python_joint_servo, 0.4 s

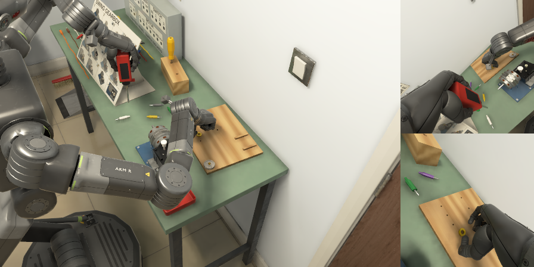R joints 66 26 -76 87 41 -62 44, 569 -52 29, 0 0 -100, 94 35 0, 18, tips 17 24 106, 17 70 107, 6 44 74, -10 40 66, -21 39 59. L joints 112 46 -83 134 78 -88 78, 369 110 286, 0 0 -100, -98 19 0, 35, tips 6 -20 123, 22 -69 125, 5 -71 126, -13 -71 122, -27 -67 109. Torso joints 285. Base. Camera 77 -841 992, 37 59 -72, 86 -51 3
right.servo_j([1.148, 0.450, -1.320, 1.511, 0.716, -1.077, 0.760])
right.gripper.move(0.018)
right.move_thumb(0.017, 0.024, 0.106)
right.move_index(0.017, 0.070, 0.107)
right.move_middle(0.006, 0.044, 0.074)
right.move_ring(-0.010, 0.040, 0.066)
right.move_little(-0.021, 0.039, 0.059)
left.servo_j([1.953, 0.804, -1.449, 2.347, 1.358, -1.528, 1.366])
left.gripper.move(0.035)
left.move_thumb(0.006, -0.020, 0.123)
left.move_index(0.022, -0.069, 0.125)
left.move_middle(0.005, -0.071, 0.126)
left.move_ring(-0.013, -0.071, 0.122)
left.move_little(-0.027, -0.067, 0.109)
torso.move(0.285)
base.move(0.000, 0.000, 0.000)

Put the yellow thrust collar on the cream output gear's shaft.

right.servo_j([1.138, 0.450, -1.323, 1.505, 0.705, -1.063, 0.761])
right.move_index(0.017, 0.070, 0.108)
left.servo_j([1.954, 0.803, -1.449, 2.345, 1.360, -1.529, 1.364])
left.gripper.move(0.020)
left.move_thumb(0.014, -0.059, 0.110)
left.move_index(0.020, -0.049, 0.119)
left.move_middle(0.005, -0.059, 0.122)
left.move_ring(-0.012, -0.065, 0.120)
